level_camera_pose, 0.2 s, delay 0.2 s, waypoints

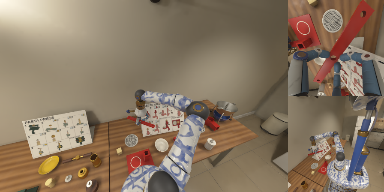R -24 597 508, 0 100 1, 41 -1 91, 25, tips 0 -26 133, 13 12 131, -14 12 130. Base. Camera 821, 0 57 82, 100 0 0
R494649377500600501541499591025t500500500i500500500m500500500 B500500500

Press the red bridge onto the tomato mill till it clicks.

R523646374500600500503500600010t500509495i495493495m505494496
